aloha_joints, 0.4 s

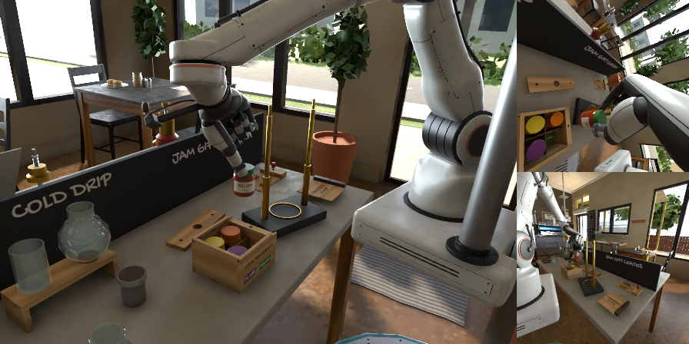R joints -64 26 92 -74 114 59, 379 358 1012, -20 -40 -89, 85 -53 5, 20, tips 21 38 176, 22 95 178, 9 64 89, -14 61 79, -31 60 72. Torso joints 514. Base. Camera -212 884 1322, 66 -65 -38, -69 -72 4
[-1.124, 0.445, 1.612, -1.291, 1.988, 1.027, 0.15, 0.021, 0.038, 0.176, 0.022, 0.095, 0.178, 0.009, 0.064, 0.089, -0.014, 0.061, 0.079, -0.031, 0.060, 0.072, 0.514, 0.000, 0.000, 0.000]

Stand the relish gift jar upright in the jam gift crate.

[-1.210, 0.513, 1.658, -1.199, 1.926, 1.183, 0.04, 0.023, 0.059, 0.171, 0.025, 0.074, 0.172, 0.009, 0.064, 0.089, -0.014, 0.062, 0.079, -0.031, 0.060, 0.072, 0.514, 0.000, 0.000, 0.000]
